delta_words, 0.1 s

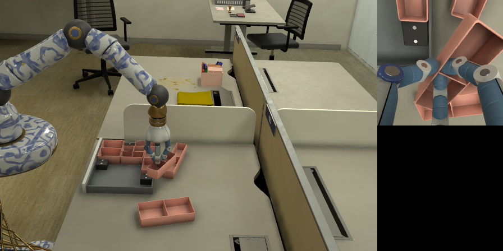R -82 803 1295, 0 100 0, 89 0 -46, 1, tips 0 -10 145, 7 4 144, -6 4 144. Base. Camera 1664, 2 45 89, 100 -4 0

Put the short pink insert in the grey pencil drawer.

R left 25 up 1 away 15 ccw 19 close 1t500508495i490494493m510494493 B500500500
